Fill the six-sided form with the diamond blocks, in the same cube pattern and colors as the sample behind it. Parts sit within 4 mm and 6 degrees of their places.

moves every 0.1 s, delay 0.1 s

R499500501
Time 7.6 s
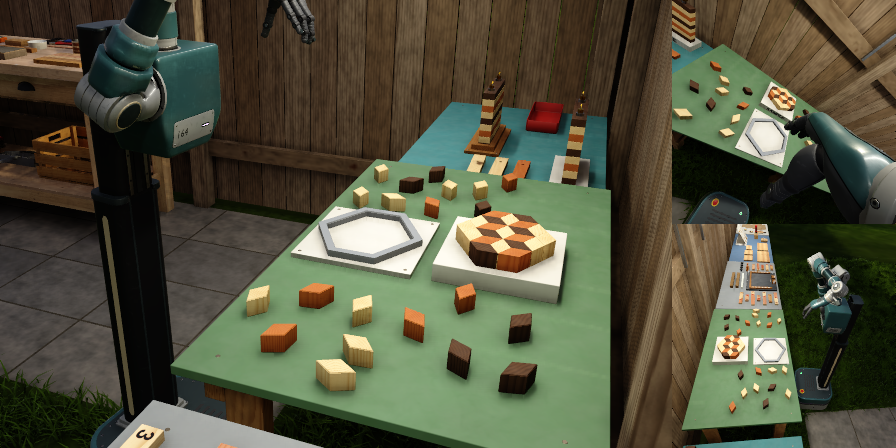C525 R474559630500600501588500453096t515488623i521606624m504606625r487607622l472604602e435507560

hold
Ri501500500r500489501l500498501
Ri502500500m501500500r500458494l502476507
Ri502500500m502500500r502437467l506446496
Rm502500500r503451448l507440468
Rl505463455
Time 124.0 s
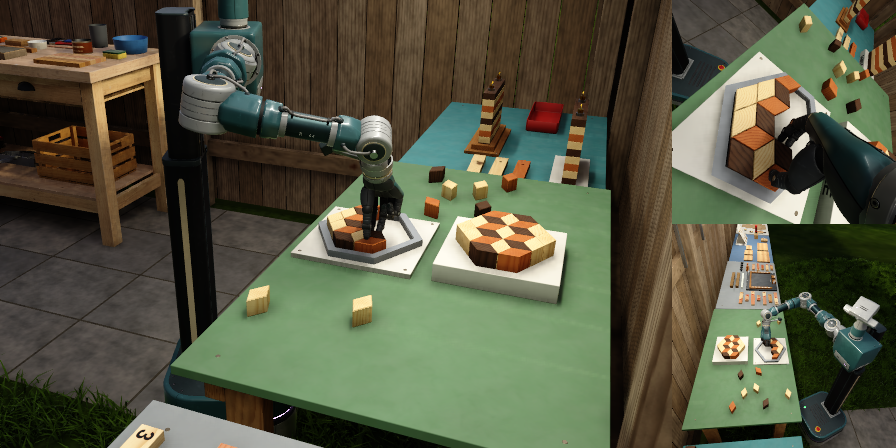C525 R521650568492597476535525590045t515517624i524577626m507576625r490540564l478539559e440580559

R501497506
R501488507
R501480505
R500483503
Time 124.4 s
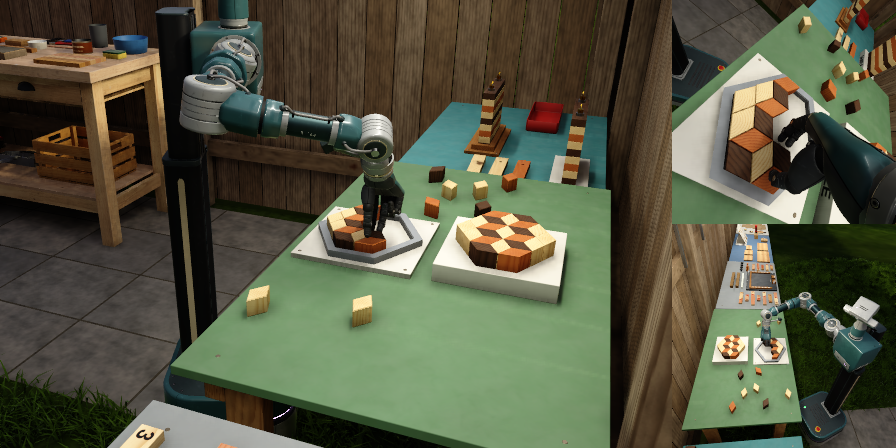C525 R521648569491597476535525590045t515517624i524577626m507576625r490540566l478539559e440580559

hold
hold
hold
hold
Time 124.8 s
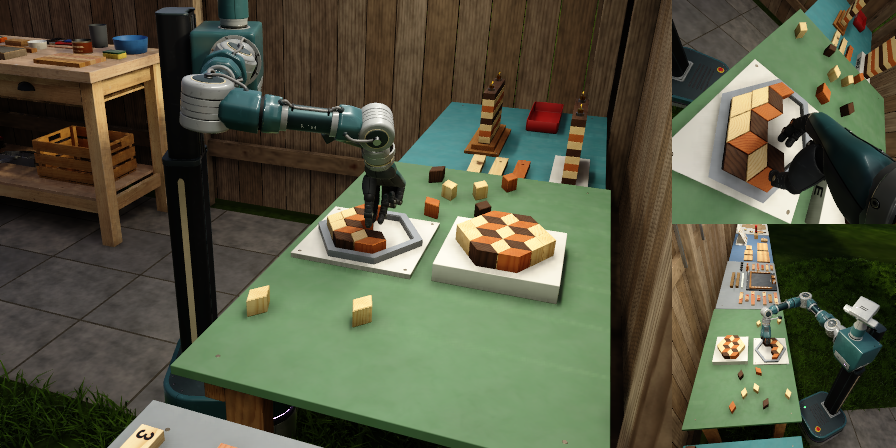C525 R521644570492597476535525590045t515517624i524577626m507576625r490540566l478539559e440580559

R505498508501505500500t500498500i500502500m500503500
R514497515502510499500
R524495523504516498500
R531494530505522497500
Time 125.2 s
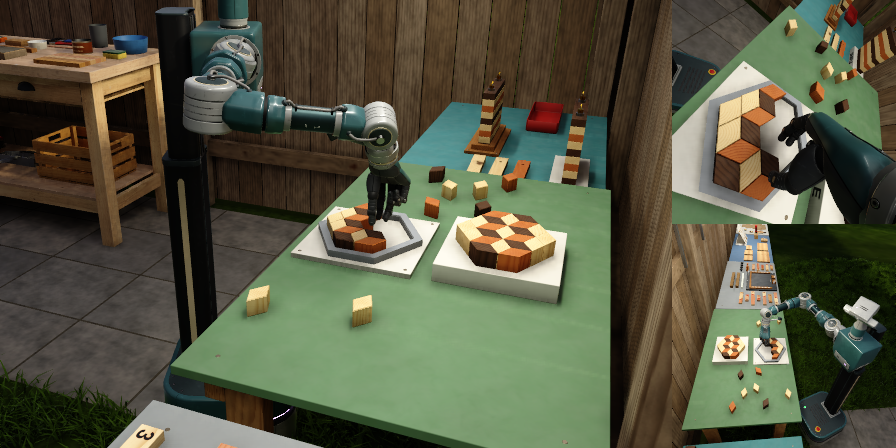C525 R525644573490597479544523587048t515516624i524578626m507579625r490540566l478539559e442580559

R538493540506529496500
R543493548505533494500
R543493552505535494500
R542495555504536494500
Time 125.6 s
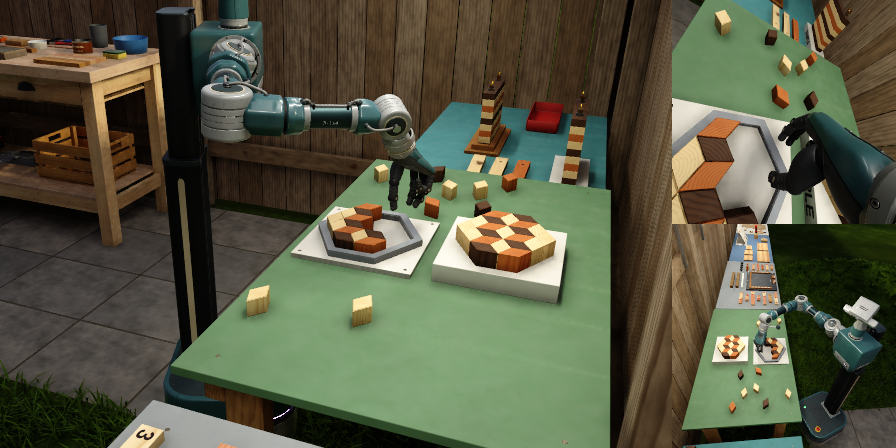C525 R542642590490599491576514563049t515515624i524579626m507579625r490540566l478539559e449584559

R539499556503536494500
R536504557502535494500
R534507558501535495500
R533508560500535495500e559521528
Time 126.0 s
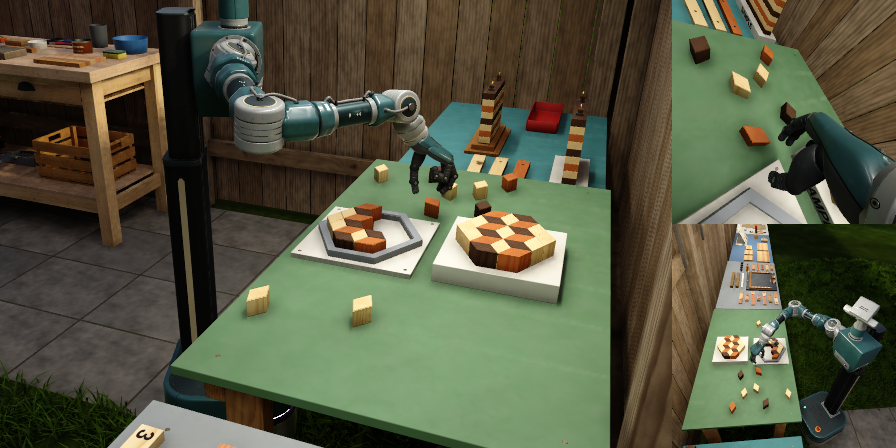C525 R558642612495600499598505520049t515515624i524579626m507579625r490540566l478539559e464590563

R530509562499536496500
R528508562499536497500
R523508557499532498500
R517508548499526498500
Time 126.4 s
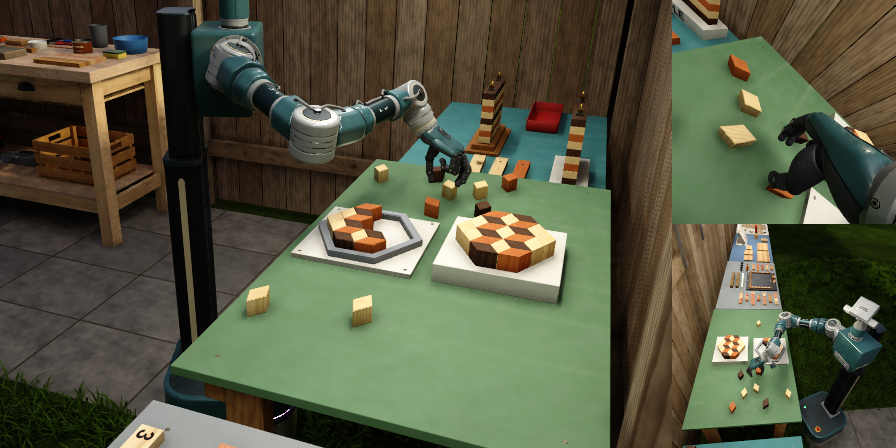C525 R571646637499600501596501471049t515515624i524579626m507579625r490540566l478539559e489600578

R510508535499519499500
R506506524499514499500
R503503513500508500500
hold
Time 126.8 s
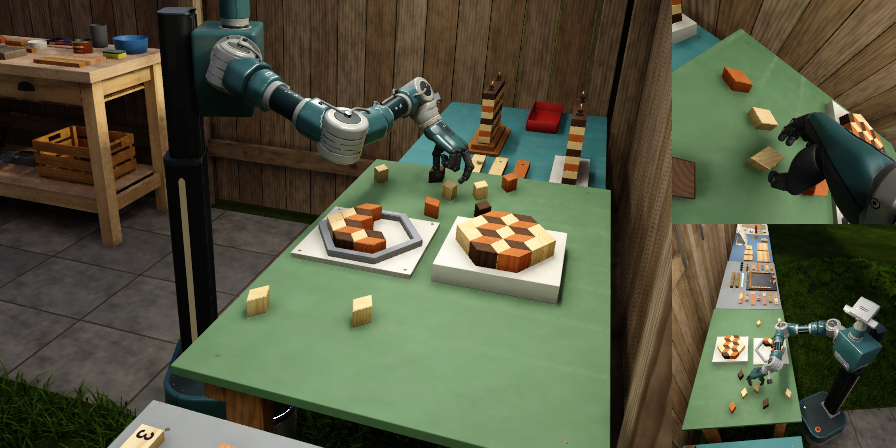C525 R575649650501600500586499448049t515515624i524579626m507579625r490540566l478539559e504606595

R499500501500500500500
hold
R499500501t500503500i500497500m500498500
R500507501t500509500i500491500m500492500
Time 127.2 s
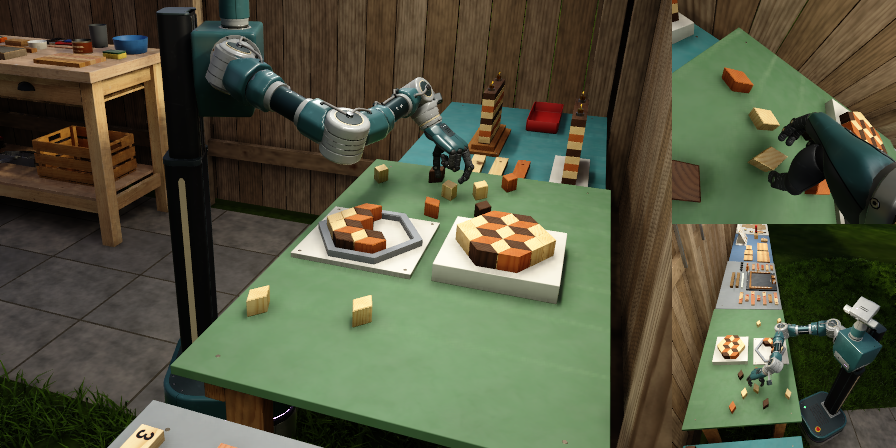C525 R576649651501600500585499448049t515515624i524579626m507579625r490540566l478539559e505606596

R500514501500499500500t500507500i500492500m500492500e498503499
R499516501t500505499i499498499m500498499r500500499
R499512500t500501500i500498500m500499500r499500500
R499507501t500503500i500496500m500496500r499500500
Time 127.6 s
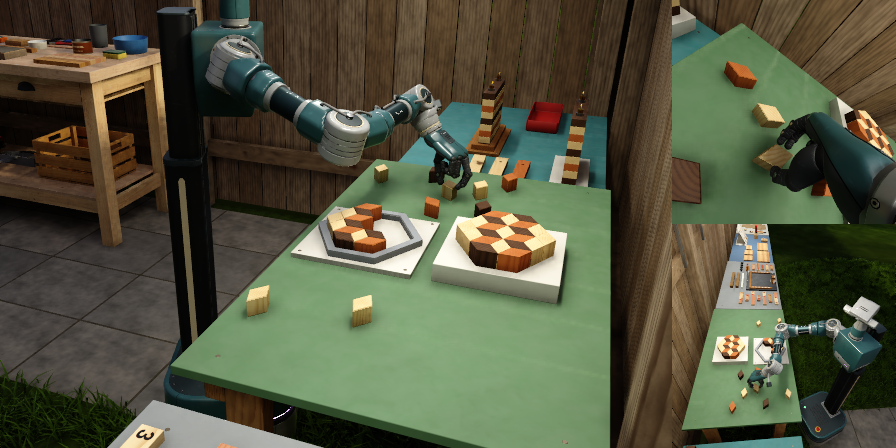C525 R576654651500600500586500448034t515523624i524571625m507573625r490540566l478539559e505607596

Rm500496500
Rt501500500i500499500m500499500r501500500
Rt501505499i499498499
R499497501t501510498i499496499m500498499r500500497l501501498
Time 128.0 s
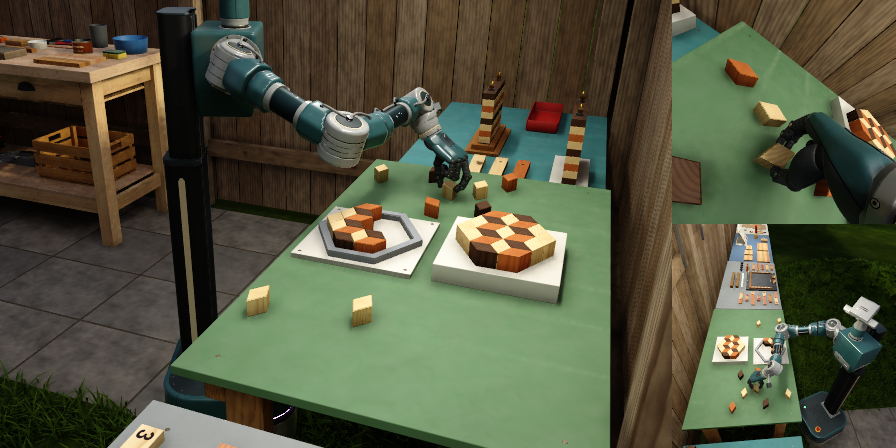C525 R576655651501600500586499448033t515523625i524569626m507571625r490540566l478539559e504608596

R499493501t501512498i499494499m500496499
R499484501r500500497l501501497
R498476500t501511498i499493499m499495499r500500497
R493471493500501500500l500500498
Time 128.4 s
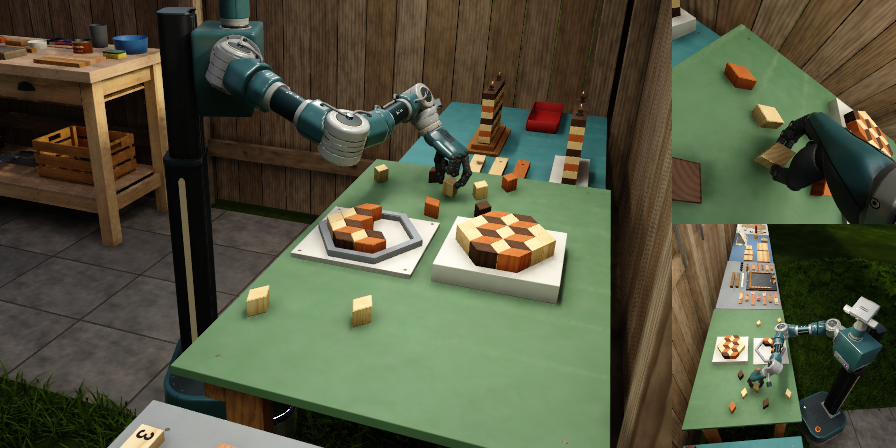C525 R576651651501600500586500448030t515525624i524570626m507571625r490540563l479540556e505607596

R485471484500503500500r500500497l500500498
R473476469500506500500e482488473
R463483457499508500500t500511497i500493498r500501497l500501498e470488462
R458487449499509500500e461487457
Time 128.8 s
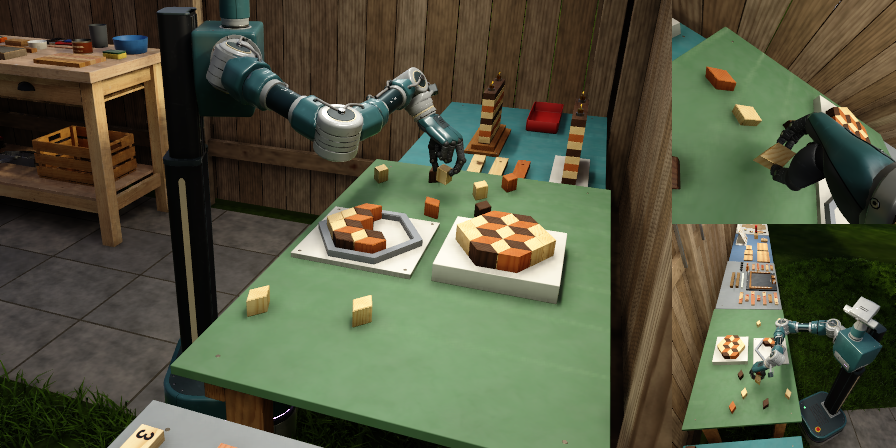C525 R568641642501600500583499444030t515525624i523569626m506570625r490540560l479540554e501603590

R456490448500509500500r500501498l500501498
R456492448500510501500
R456493448500510501500r500501498l500501498
R456497448500510501500
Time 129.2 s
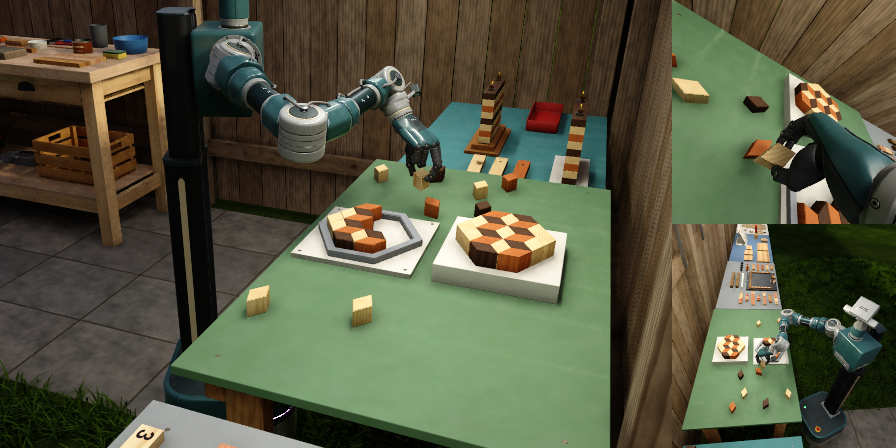C525 R551637620501600500574499433030t514524624i524569625m506570625r490541557l478541552e484598573

R457502449500509500500
R462507456500508500500
R469509464499507500500
R479510475499505501500
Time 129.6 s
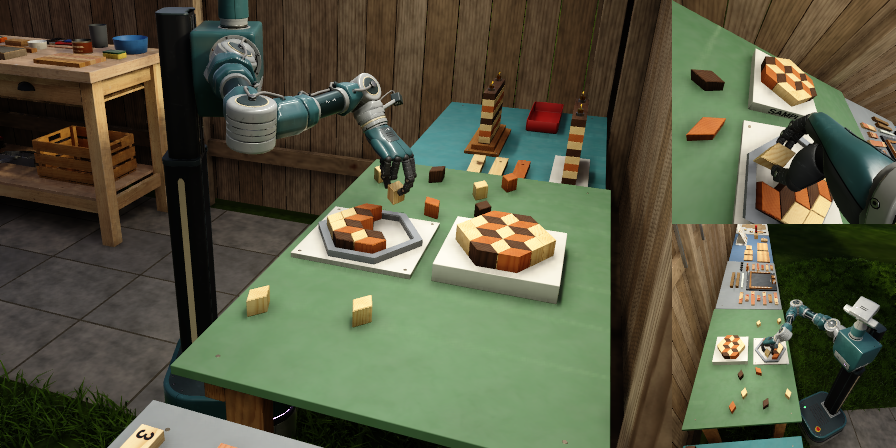C525 R534638600501600500566499425030t514524624i524569625m506570625r490542556l478542551e460590562

R486509484
R493506493500501501500
R497502498500501500500
hold
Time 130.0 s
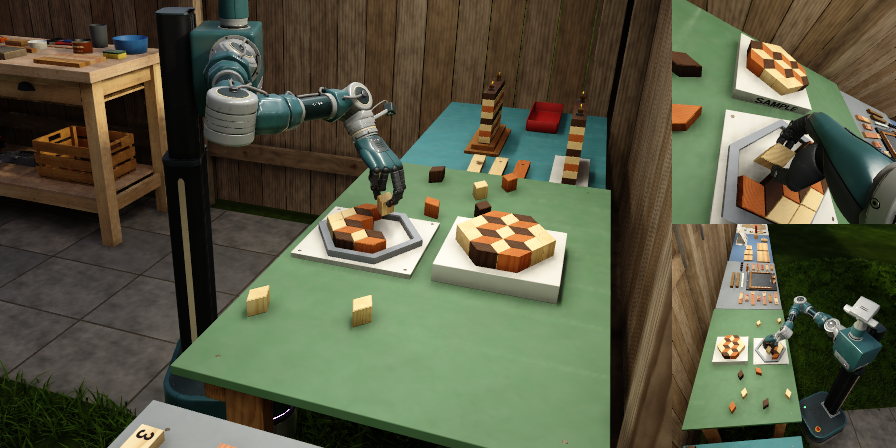C525 R530642594500600500563499422030t514524624i524569625m506570625r490542556l478542551e451586560

hold
R498507502501501499500
R498514501502501498500
R498519501
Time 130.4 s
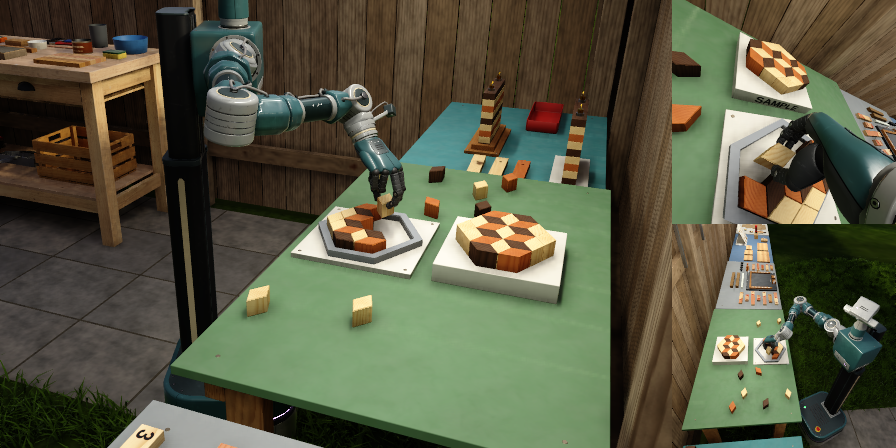C525 R529644595501600500562500422030t514524624i524569625m506570625r490542556l478542551e451586560

R499519501
R499516501500500499500t502511498m500495498r499501500
R499512501
hold
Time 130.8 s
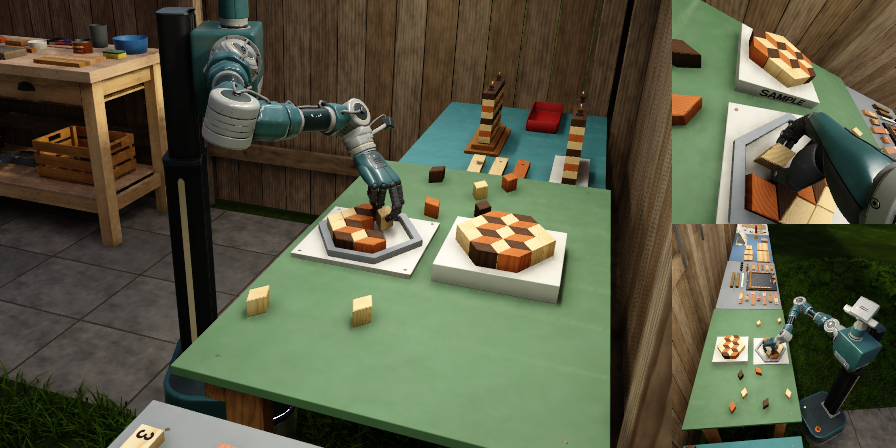C525 R529651594503600501562499422030t514524624i524569625m506570625r490542556l478542551e451587560

hold
hold
R499500501t501509498i499495499m500497499
Rt500503500i500498500m500499500
R499500501501500501500t500499500i500501500m500501500
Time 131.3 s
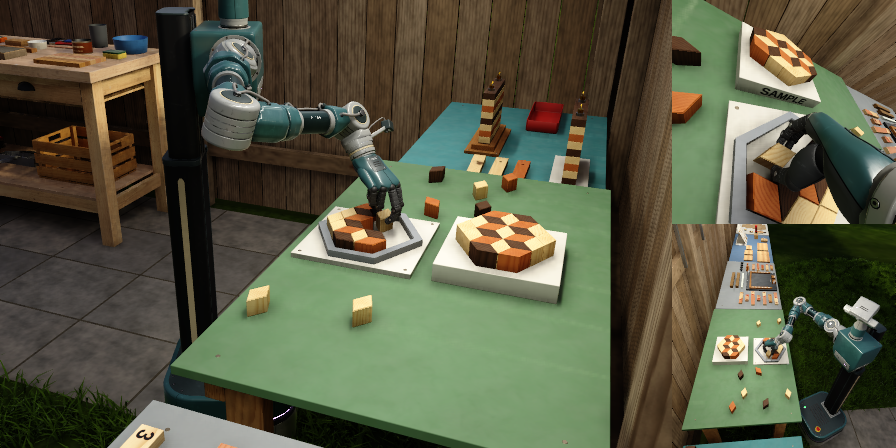C525 R529652594503600501562499422030t515524624i524569625m506570625r490543556l478542551e451588560

R500499500503500503500t500499500i500501500m500501500
R501497499506500507500t500498500i500502500m500502500
R501495499510499510500t500498500i500503500m500503500
R501495500511499511500t500495500i500506500m500505500r500499501l500499501
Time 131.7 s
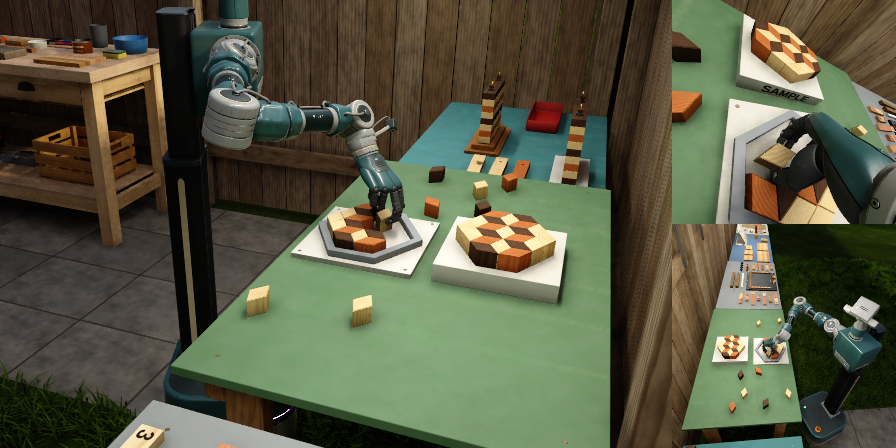C525 R529652594496600507562508422035t515522624i524571626m506572625r490543556l478542551e451587560

R499495502510499510500m500503500r501497503
R495496508506499506500m500502500r500498506l500499504
R490498512r500499505l501497505
R488499513l501499506
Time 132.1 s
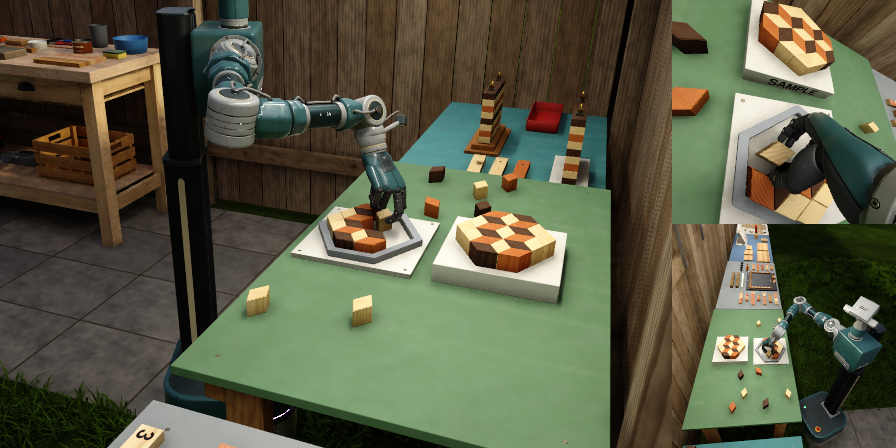C525 R528650596485597519561524425044t514517624i524576626m506576625r490540560l478540553e451587560

R490499510r500500502
R494500506r500500502l500501503
R498500502r500500502
R501499499r500500502
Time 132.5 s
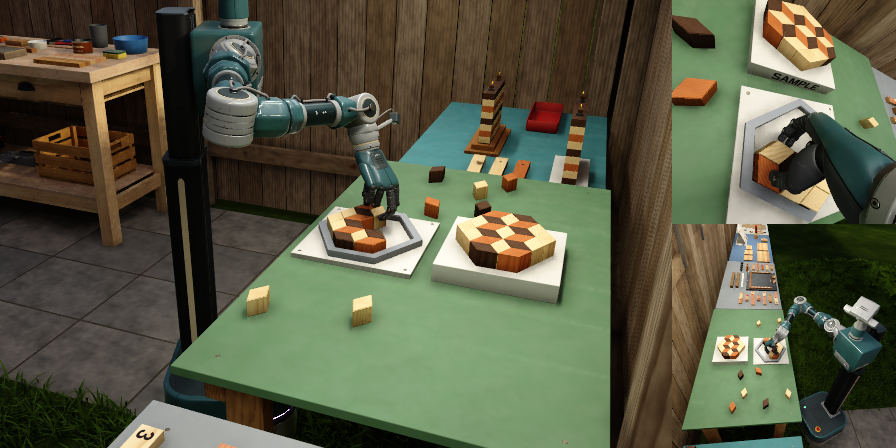C525 R525650599485597519561524424044t514517624i524577626m506576625r490540564l478540559e451586560

R503497497r500500502l501499501
R503488497
R502480498
R500483499
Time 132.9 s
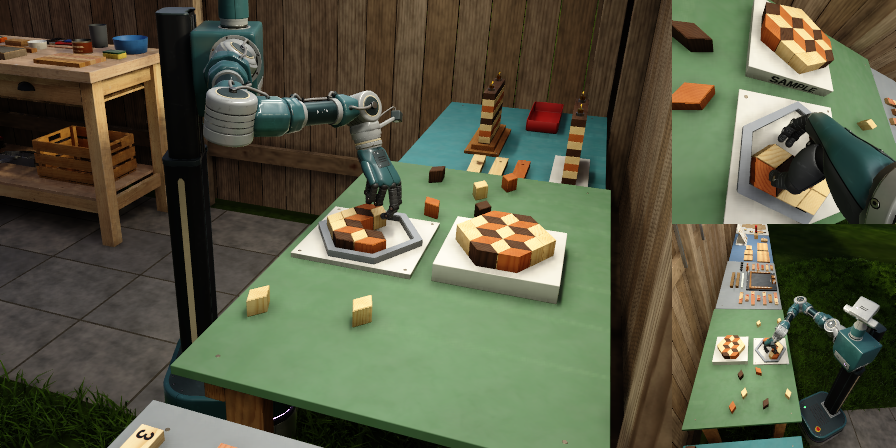C525 R527647598485597519561524424044t514517624i524576626m506576625r490540566l479539560e451586560

hold
hold
hold
hold
R503498509t501498500i500502500m500503500
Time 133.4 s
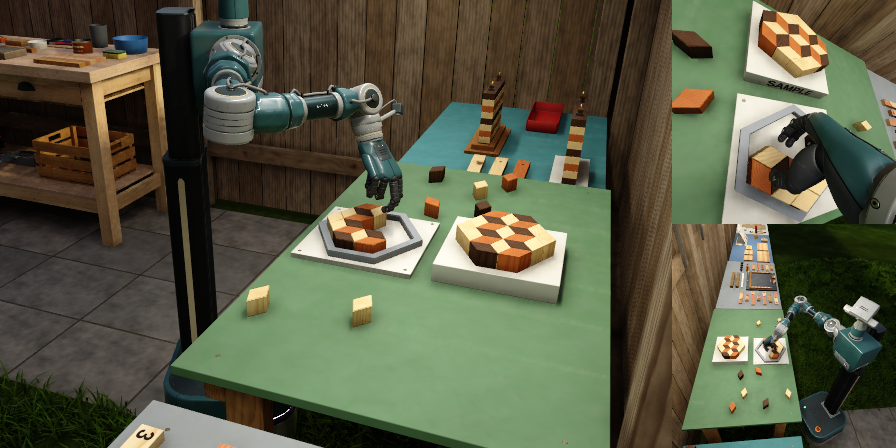C525 R527644597485597519561524424044t514517624i524576626m506576625r490540566l479539560e450585559

R508497519498499499500
R515495531496498497500e531514507
R519495540495497496500t500499500e540516511
R525495550495495495500
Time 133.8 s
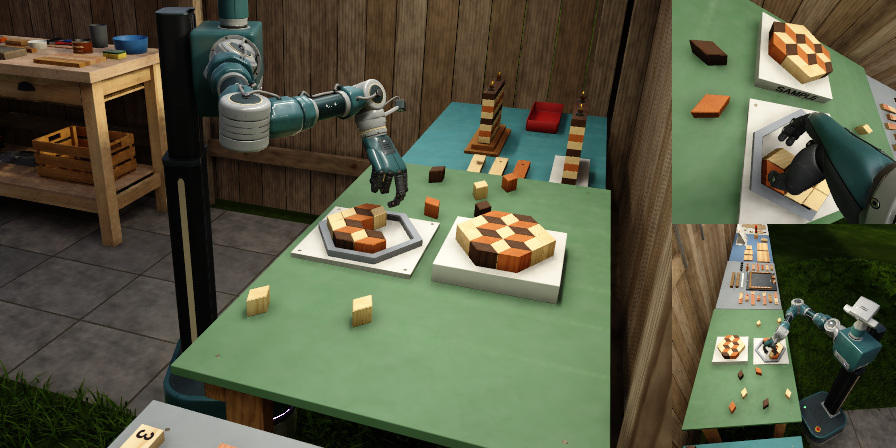C525 R531643606487598516563520425048t515515624i524578626m506579625r490540566l479539560e457589561

R528497557495493495500
R530500561495492495500
R530501562495492495500e557519538
R531502562496490495500e552514541
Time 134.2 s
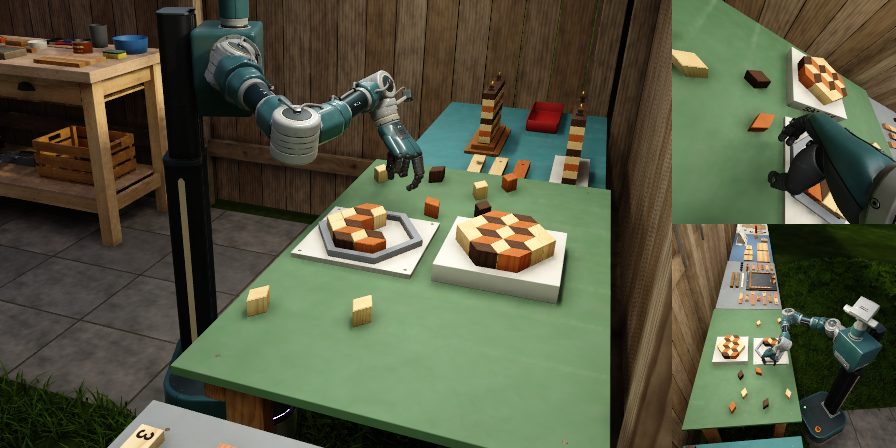C525 R543643628492599508571511430049t515515624i524578626m506579625r490540566l479539560e480598571

R531502561496489495500e546511542
R530502560497488496500e541509544
R530503561498487496500e536506544
R530505561499485497500e531504544
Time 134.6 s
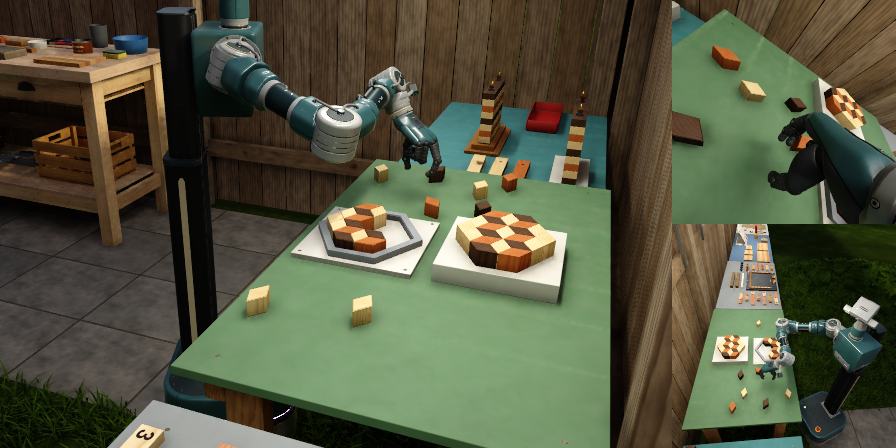C525 R557644653497600502581503442049t515515624i524578626m506579625r490540566l479539560e501603589

R530506559499485497500e526503542
R526508552500486498500e520503537
R522508543500487498500e514502529
R515507530500490499500
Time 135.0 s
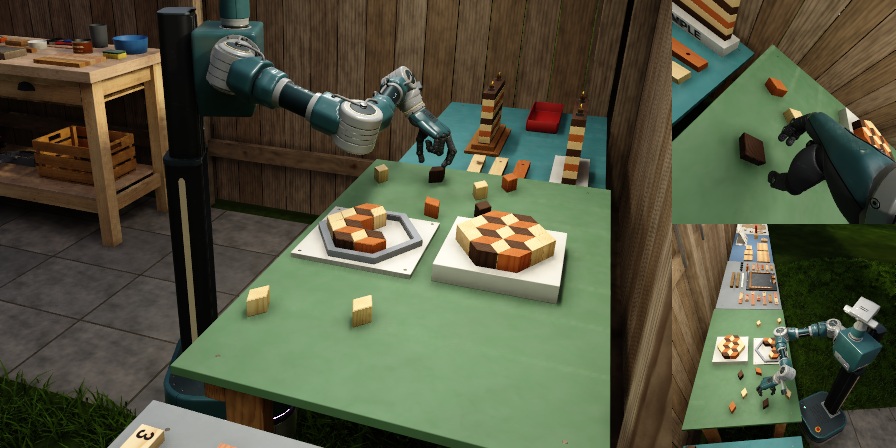C525 R569647675500600500591500459049t515515624i524578626m506579625r490540566l479539560e512604607

R510505520500493499500
R505503511
R501501504501499500500
R499500501
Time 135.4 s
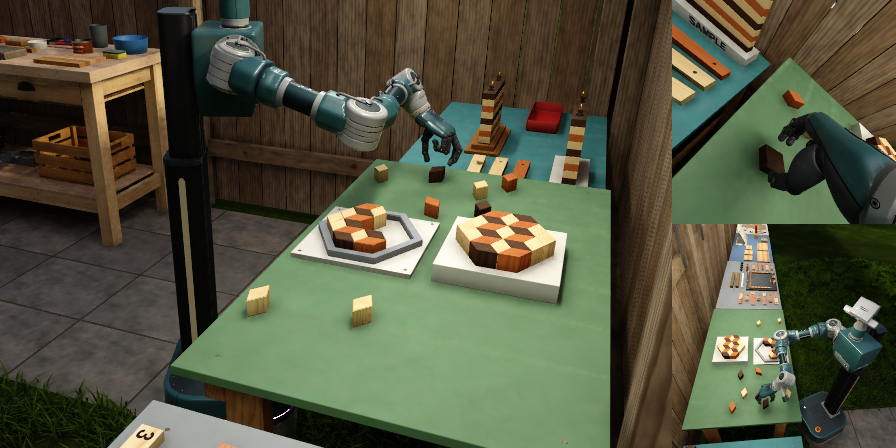C525 R573649682501600500594499467049t515515624i524578626m506579625r490540566l479539560e515605614

hold
hold
hold
R499508501t500506500i500494500m500495500
R499515501t500511500i500489500m500489500
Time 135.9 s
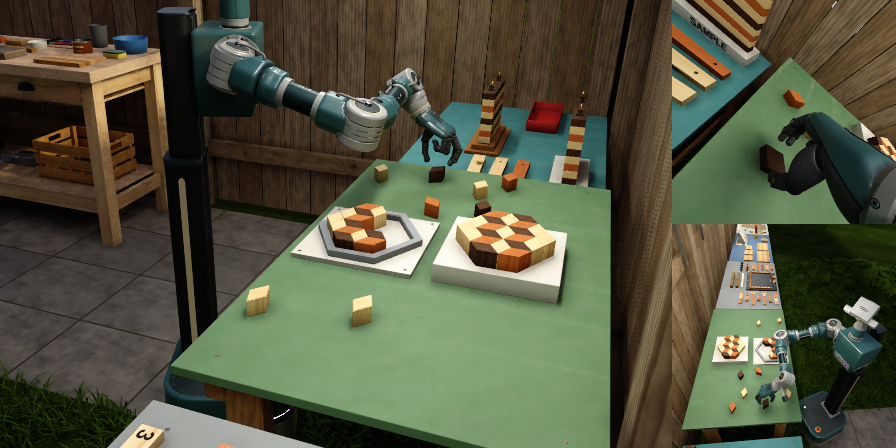C525 R573649682500600500595500467049t515515624i524578626m506579625r490540566l479539560e515605614

R499517501t500502500i500499500m500499500
R499512501t500506499i499497499m500498500r500500499l500500499
R499507501t500503500i500496500m500496500r500500501
Ri500495500m500495500
